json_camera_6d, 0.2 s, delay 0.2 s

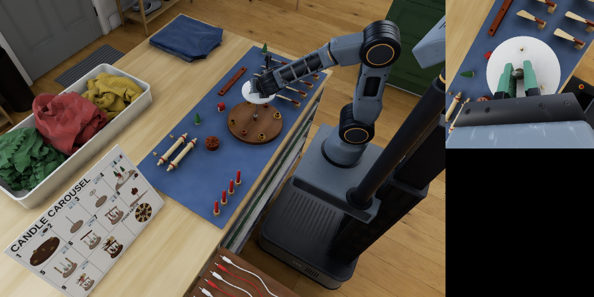R 145 -245 1233, -8 -13 99, 99 -8 7, 16. Base. Camera 1083, 0 -59 -81
{"arm": {"position": [0.145, -0.245, 1.233], "rotation": [-0.074, -0.987, -0.141, 0.994, -0.084, 0.069], "gripper": 0.016}, "base": [0.000, 0.000, 0.000]}

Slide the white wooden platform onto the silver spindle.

{"arm": {"position": [0.145, -0.202, 1.290], "rotation": [-0.074, -0.988, -0.139, 0.994, -0.084, 0.071], "gripper": 0.000}, "base": [0.000, 0.000, 0.000]}
